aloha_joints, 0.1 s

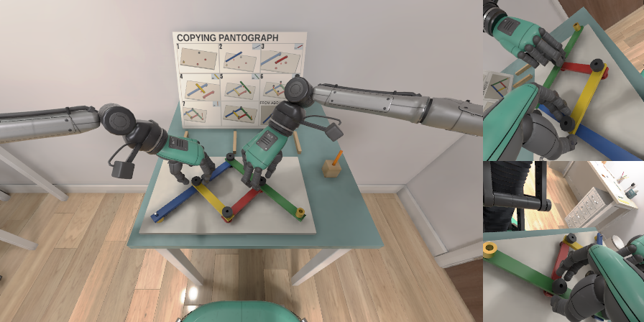R joints 95 36 -98 90 124 -72 -85, 441 -52 59, 0 0 -100, -65 76 0, 30, tips 15 24 124, 24 69 125, 6 70 125, -10 40 66, -22 39 59. L joints 106 60 -112 114 108 -42 -38, 441 120 58, 0 1 -100, -18 98 1, 30, tips 15 -24 124, 23 -69 126, 6 -69 125, -10 -40 66, -21 -39 59. Torso joints 209. Base. Head 0 40. Camera 156 0 472, 64 0 -77, 0 -100 0
[1.845, 1.044, -1.956, 1.987, 1.889, -0.732, -0.665, 0.31, 0.015, -0.024, 0.124, 0.023, -0.069, 0.126, 0.006, -0.069, 0.125, -0.010, -0.040, 0.066, -0.021, -0.039, 0.059, 1.660, 0.624, -1.719, 1.571, 2.166, -1.265, -1.485, 0.32, 0.015, 0.024, 0.124, 0.024, 0.069, 0.125, 0.006, 0.070, 0.125, -0.010, 0.040, 0.066, -0.022, 0.039, 0.059, 0.209, 0.000, 0.000, 0.000, 0.001, 0.705]

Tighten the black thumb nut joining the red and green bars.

[1.920, 1.085, -2.051, 2.125, 1.484, -0.621, -0.020, 0.32, 0.015, -0.024, 0.124, 0.023, -0.069, 0.126, 0.006, -0.069, 0.125, -0.010, -0.040, 0.066, -0.021, -0.039, 0.059, 1.650, 0.467, -1.706, 1.407, 2.151, -1.533, -1.817, 0.31, 0.015, 0.025, 0.124, 0.024, 0.070, 0.125, 0.006, 0.070, 0.125, -0.010, 0.040, 0.066, -0.021, 0.039, 0.059, 0.209, 0.000, 0.000, 0.000, 0.001, 0.705]
